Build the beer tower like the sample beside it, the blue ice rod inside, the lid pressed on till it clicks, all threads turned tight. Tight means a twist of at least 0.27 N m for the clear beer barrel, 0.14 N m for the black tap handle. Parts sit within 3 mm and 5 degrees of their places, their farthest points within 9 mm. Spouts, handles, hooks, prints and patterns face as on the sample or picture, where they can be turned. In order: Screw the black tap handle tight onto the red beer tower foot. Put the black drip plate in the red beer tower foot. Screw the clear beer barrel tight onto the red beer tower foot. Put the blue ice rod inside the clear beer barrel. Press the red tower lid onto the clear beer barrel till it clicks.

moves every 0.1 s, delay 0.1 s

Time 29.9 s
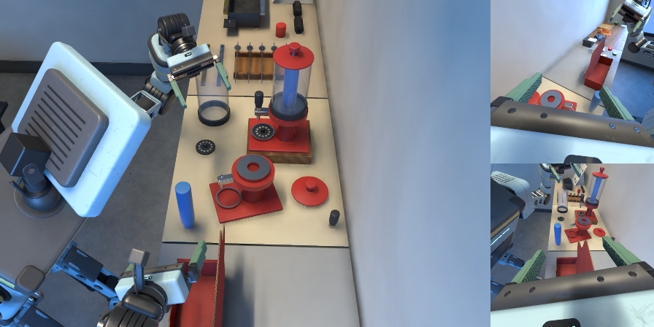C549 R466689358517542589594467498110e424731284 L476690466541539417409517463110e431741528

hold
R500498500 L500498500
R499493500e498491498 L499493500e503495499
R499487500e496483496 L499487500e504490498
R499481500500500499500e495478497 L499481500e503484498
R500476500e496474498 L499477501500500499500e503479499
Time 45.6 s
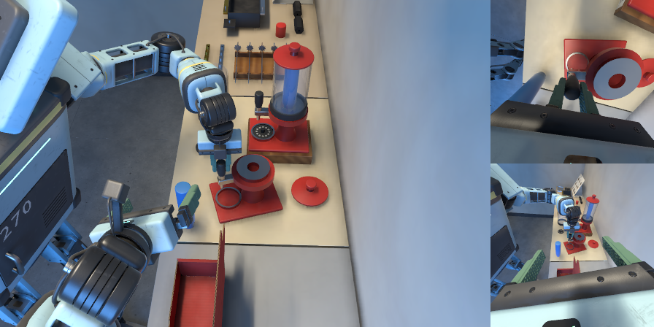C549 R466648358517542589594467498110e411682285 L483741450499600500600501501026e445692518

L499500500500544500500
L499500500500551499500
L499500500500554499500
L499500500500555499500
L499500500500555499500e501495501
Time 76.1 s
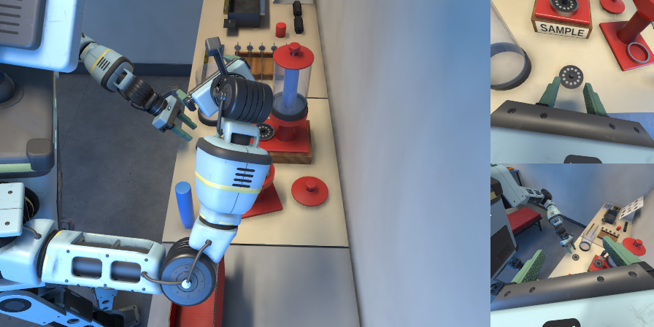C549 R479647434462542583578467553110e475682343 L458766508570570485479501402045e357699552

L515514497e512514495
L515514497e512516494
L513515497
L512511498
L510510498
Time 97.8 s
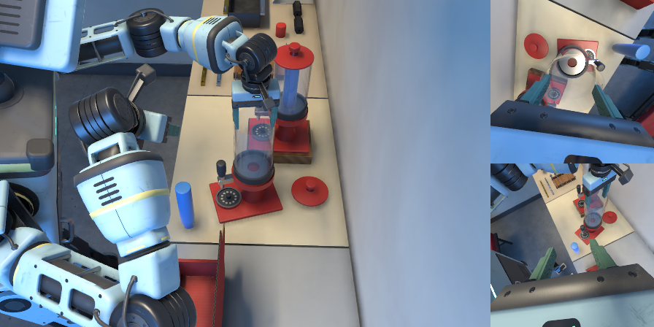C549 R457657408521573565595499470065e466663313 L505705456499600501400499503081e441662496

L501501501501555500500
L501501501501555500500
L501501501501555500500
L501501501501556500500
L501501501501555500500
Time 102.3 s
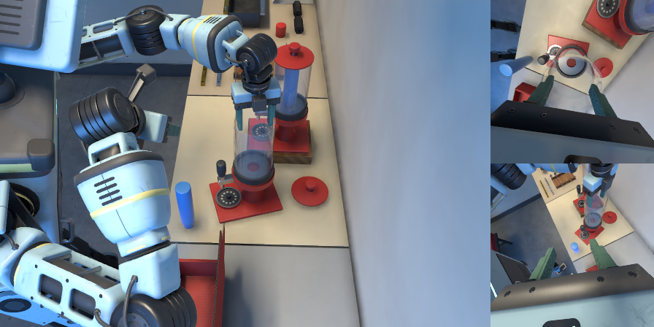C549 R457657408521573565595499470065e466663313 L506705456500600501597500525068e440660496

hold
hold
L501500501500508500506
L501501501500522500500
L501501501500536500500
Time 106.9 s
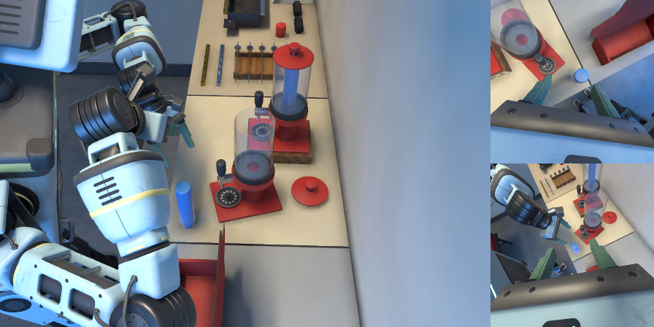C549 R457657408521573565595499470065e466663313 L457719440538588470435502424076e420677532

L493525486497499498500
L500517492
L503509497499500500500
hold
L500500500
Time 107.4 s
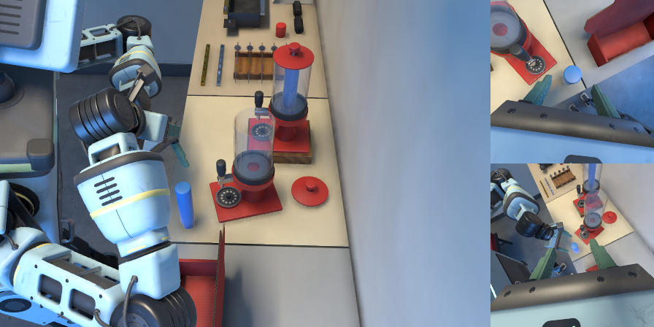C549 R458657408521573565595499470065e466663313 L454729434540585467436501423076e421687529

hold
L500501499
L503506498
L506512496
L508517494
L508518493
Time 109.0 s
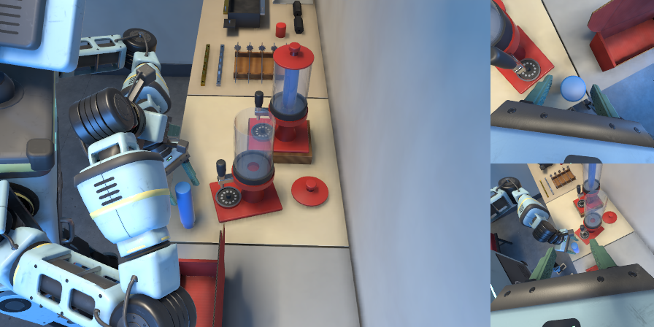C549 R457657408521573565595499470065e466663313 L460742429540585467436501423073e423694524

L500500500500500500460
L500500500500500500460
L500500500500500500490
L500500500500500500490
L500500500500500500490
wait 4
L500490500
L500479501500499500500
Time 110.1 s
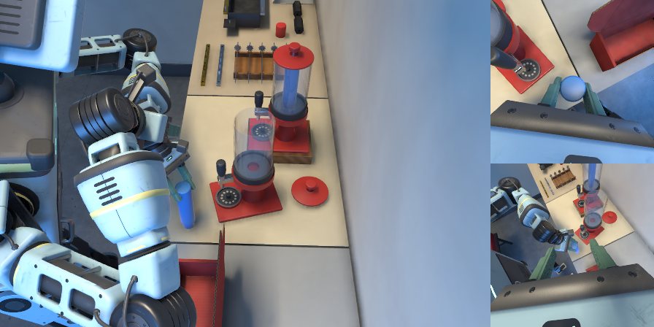C549 R458657408521573565595500470065e466663313 L460742429540585467436501423041e423694524

L502466505500495500500
L503457509500490500500e505474502
L506451513500486499500e506470502
L508450516500484500500e505469501
L510451517500483500500e504470500
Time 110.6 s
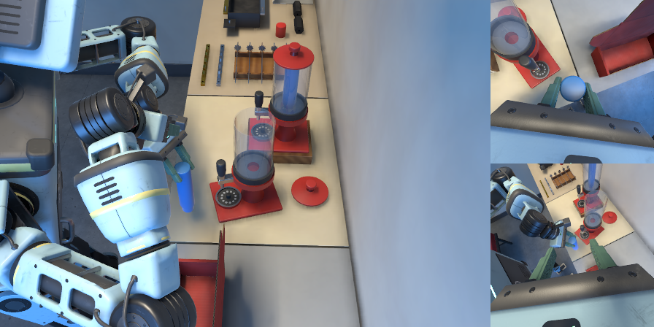C549 R458657408521573565595499470065e466663313 L461726432544585472444501417041e426683524

L513449518500483499500e503468498
L514450518500484500500e502469498
L516451518500484500500e501469496
L518451518500483499500
L520452517500483499500
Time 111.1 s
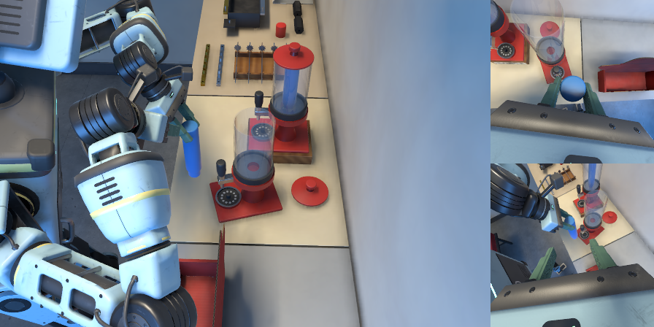C549 R458657408521573565595500470065e466663313 L468698442550586487473501404041e427666524

L522454517500484500500
L524455516500484500500
L527456515500484500500e498462487
L530458514500485499500e497462485
L534461513500485499500e501470479
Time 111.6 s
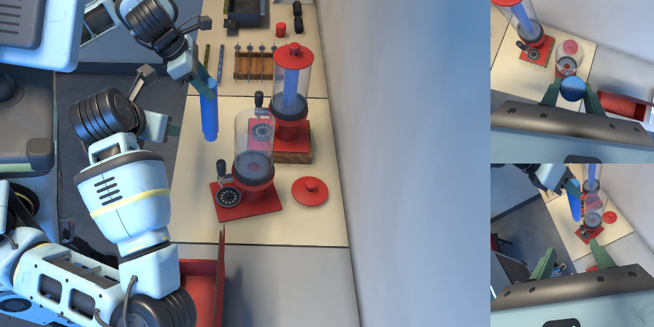C549 R458657408521573565595499470065e466663313 L480673451551586504505501400041e428649518

L538466511500484499500e502470473
L541476508501486499500e506476468
L541486505501488499500e510488467
L531501502500492500500e510501477
L518510500e507505489
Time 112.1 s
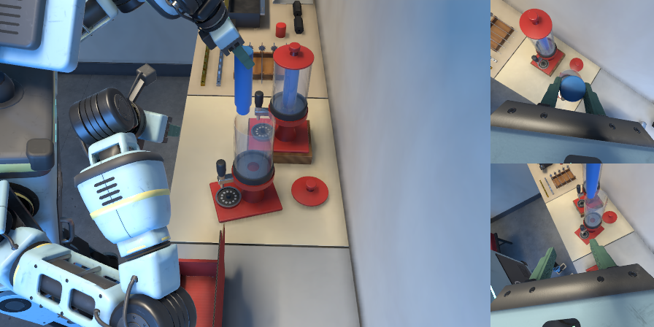C549 R458658408521573565595500470065e466663313 L503655457548585520535502406041e430636502

L507513499
L501510500
L500505500
hold
hold
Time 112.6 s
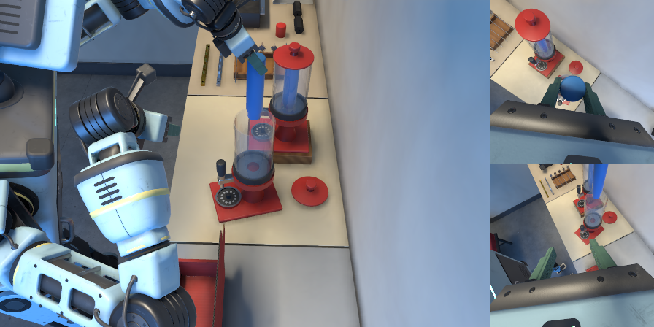C549 R457657408521573565595499470065e466663313 L507659457548585521537502407041e432638500

L500500500
L500502500
L500510500
L499519500
L499529500
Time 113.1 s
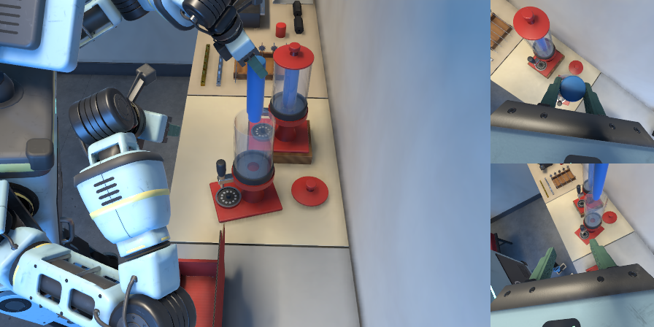C549 R458657408521573565595500470065e466663313 L507662457548585521537502407041e432639501

L499536499
L500540499
L500540500
L500540500
L499540500
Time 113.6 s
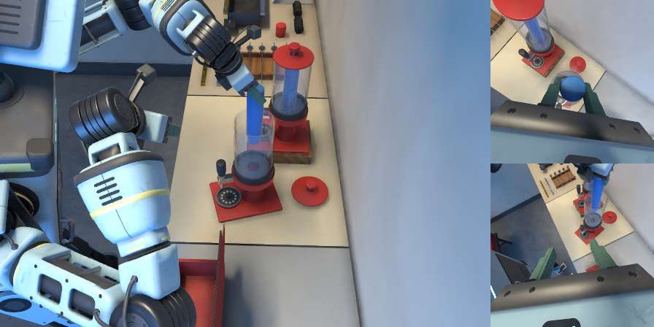C549 R458657408521573565595500470065e466663313 L507683457548585521537502407041e434649506

L499540500
L500539500
L500533500
L500526500
L499518500
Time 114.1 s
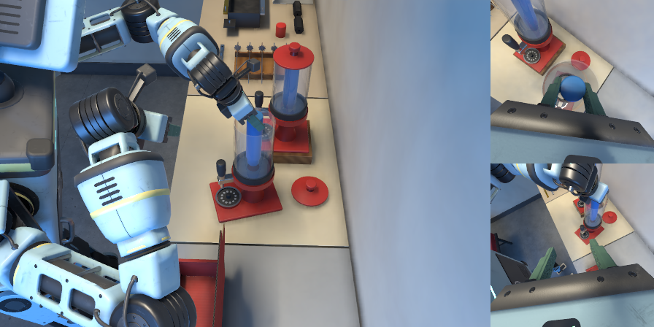C549 R458657408521573565595500470065e466663313 L507704457548585521537502407041e435660508

L499513500501500500500
L500510500
L500509499
L500505500
L500501500
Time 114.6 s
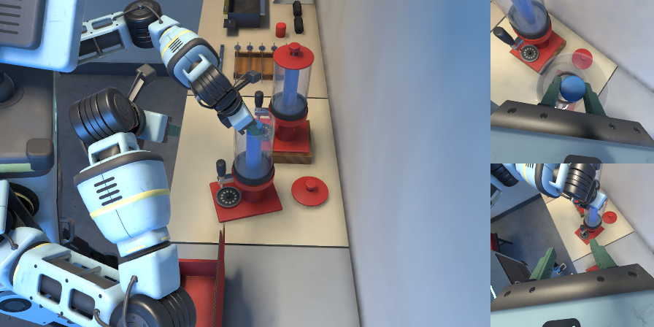C549 R458657408521573565595499470065e466663313 L507710457548585521537502407041e436664509

hold
hold
L500500500500500500510
L500500500500500500508
hold
hold
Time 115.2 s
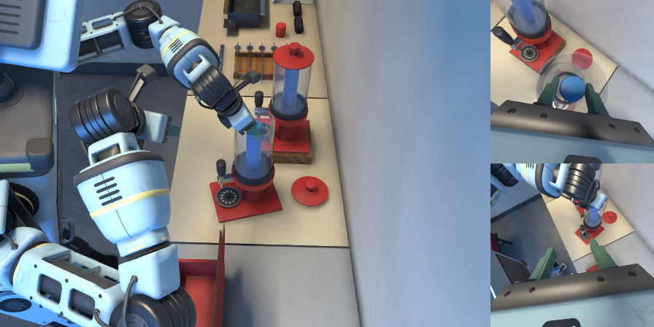C549 R458657408521573565595500470065e466663313 L507711457548585521537502407049e436664509

L498497499
L495491498e499491501
L492484497
L489481496
L488478495
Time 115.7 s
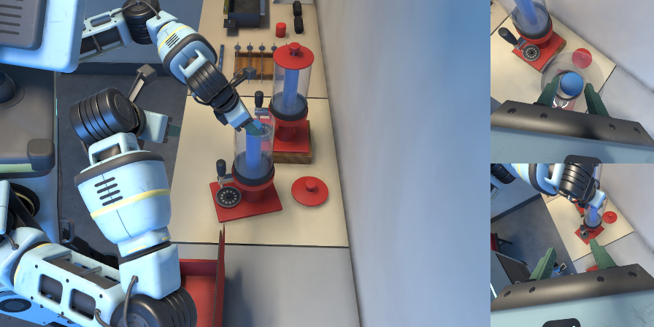C549 R458658408521573565595500470065e466663313 L505707456548585521537502407049e435661509

L488478494
L490478496500501500540
L491479499500503499540
L493479506501505497540
L497480513501508496540
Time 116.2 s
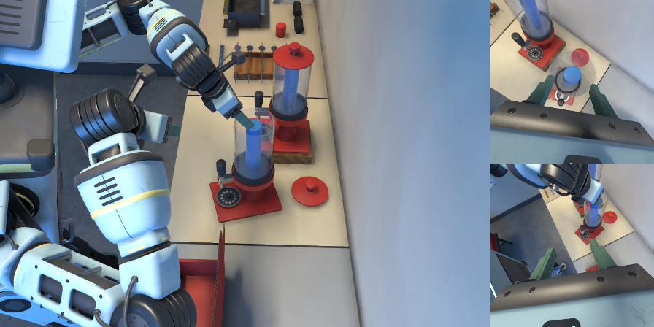C549 R458657408521573565595500470065e466663313 L499694454550584520534502406076e434655510

L500482516501508496527
L502487516501506497500
L502493511501504498500
L501497504
hold
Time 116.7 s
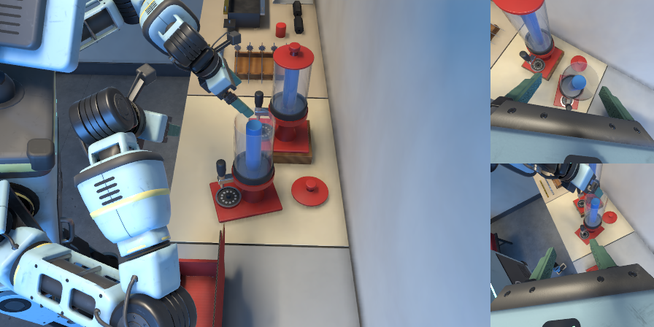C549 R457657408521573565595500470065e466663313 L499687461557581515524502403110e428653519

hold
hold
B501501503
B503504512
B505509525
B508514539
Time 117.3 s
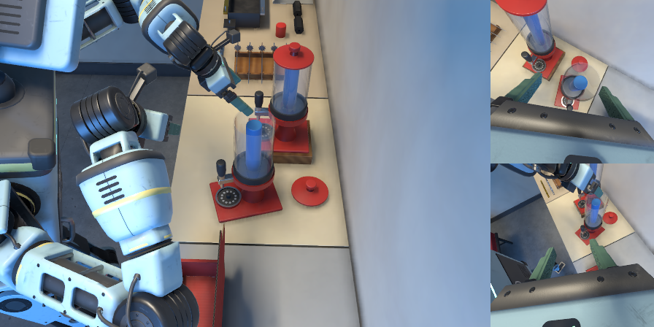C549 R458657409520573565596499471065e468663315 L498687464557581516525502403110e427653521

B511518550
B512521559
B513523566
B514525570
B515526573
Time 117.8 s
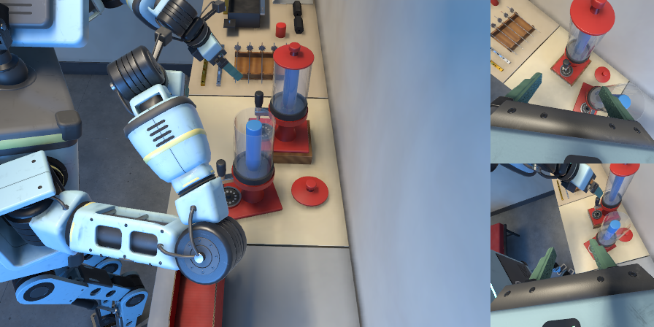C549 R459657439506573568600500491065e487663348 L488687500552581527544502410110e406653541

B515525573
B514524570
B513523564
B511520555
B509516547
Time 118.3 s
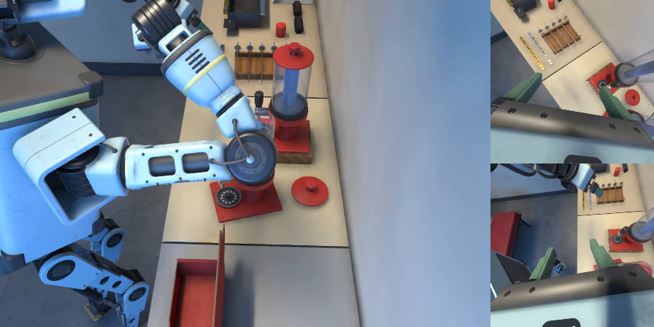C549 R451657478488573567598500518065e503663398 L463687544543581540566502425110e373653562

B507512536
B505508523
hold
hold
hold
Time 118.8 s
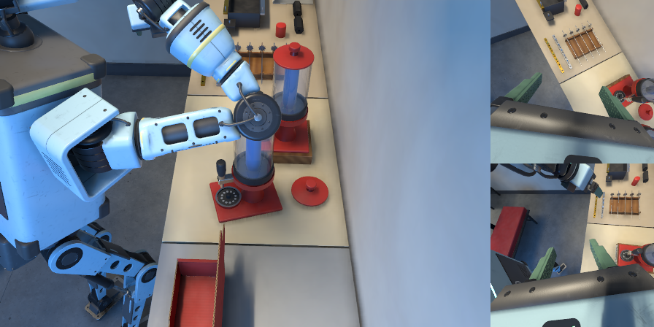C549 R444657494480573565596500530065e505663420 L448687561538581545575502433110e357653568

hold
hold
hold
hold
hold
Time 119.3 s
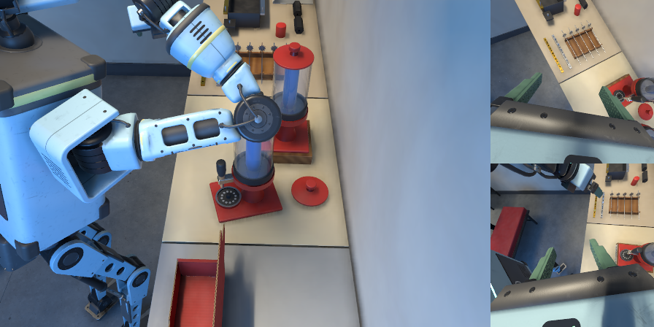C549 R445657493480573565596500529065e505663419 L448687561538581545574502433110e357653567

R505491496498502500500
R511482493495505501500
R523477491493507501500
R536476488492508501500
R545480486493508501500
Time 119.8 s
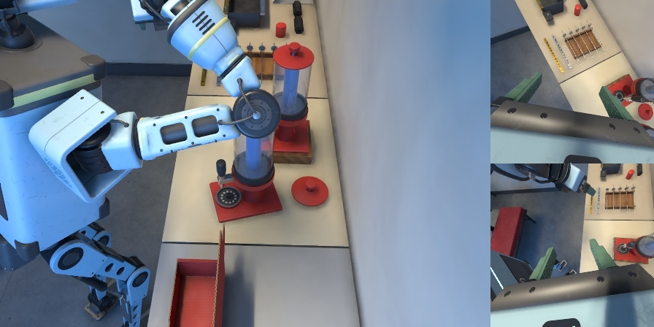C549 R450651490484577562597502523065e505658419 L448687560538581545574502433110e357653567

R549486485493508501500e500493476
R552493485494508500500e499493471
R553498485495507500500e500500472
R553506486495506500500e499502472
R552510486495506500500e498502473
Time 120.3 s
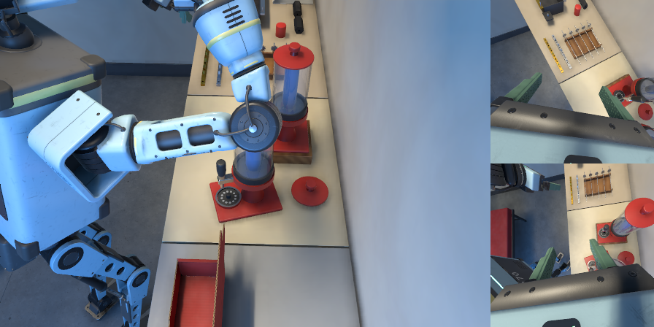C549 R474644482490583554599506509065e505656405 L448687560538581545574502433110e357653567

R550515486496506499500e499508478
R548523486496506499500
R546527487496506499500
R544529487496505499500
R540534487496505500500
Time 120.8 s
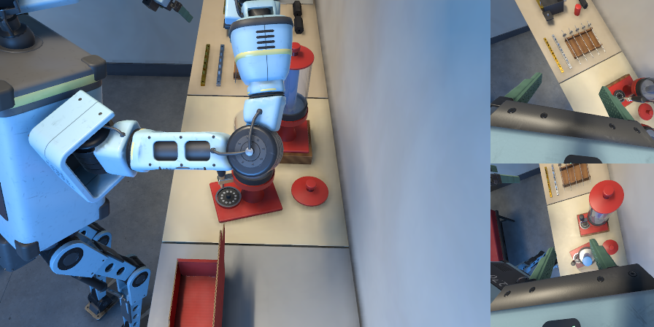C549 R505654473496588547600506497065e504661393 L448687560538581545574502433110e357653568

R537537487497505500500
R534540488497505499500
R532543489497505499500
R530545489497505499500
R527545490497505499500
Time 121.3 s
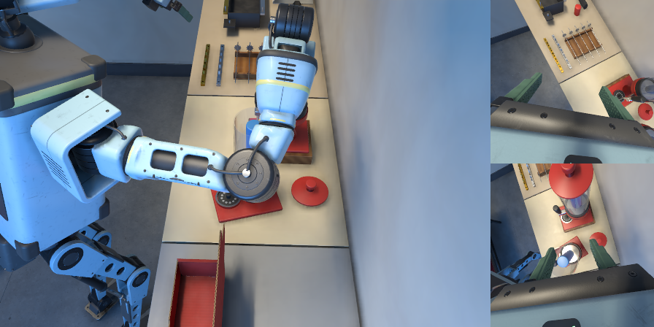C549 R525676466500591542599505487065e502668384 L448687560538581545574502433110e357653568

R524547490497505499500
R522548491497504499500
R520550491497504500500
R518550491498504500500
R516551491498505499500
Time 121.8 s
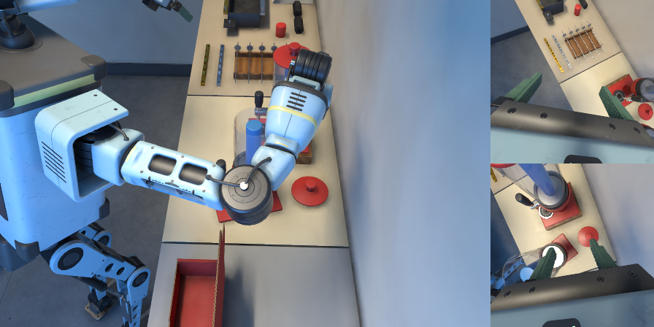C549 R538702461505593536598504479065e500674377 L448687560538581545574502433110e357653568

R514551493498505499500
R512552493498504499500
R511552494498504499500
R509553494498504499500
R507552496498503499500
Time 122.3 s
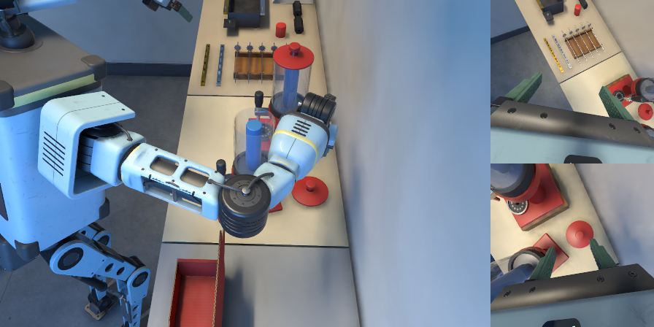C549 R546731457509595532595501470065e499680375 L448687560538581545574502433110e357653568

R506549497e501509506
R504545499500501499500
R503532502500501499500
R501521502
R501509502
